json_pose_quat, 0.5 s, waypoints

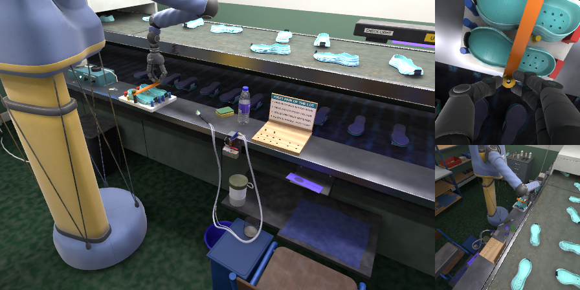R 632 -164 863, -1 1 -100, 5 100 1, 17, tips 0 -21 176, 15 18 177, -15 18 178. Base. Camera -1011 -1080 1562, 80 24 -55, 30 -96 1
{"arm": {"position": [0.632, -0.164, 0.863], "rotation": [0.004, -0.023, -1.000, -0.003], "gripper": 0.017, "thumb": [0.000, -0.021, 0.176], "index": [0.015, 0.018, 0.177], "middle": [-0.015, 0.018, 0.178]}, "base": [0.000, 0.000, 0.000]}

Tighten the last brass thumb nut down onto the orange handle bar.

{"arm": {"position": [0.629, -0.162, 0.863], "rotation": [0.003, -0.494, -0.869, -0.005], "gripper": 0.002, "thumb": [0.000, -0.016, 0.174], "index": [0.015, 0.015, 0.176], "middle": [-0.015, 0.014, 0.175]}, "base": [0.000, 0.000, -0.001]}
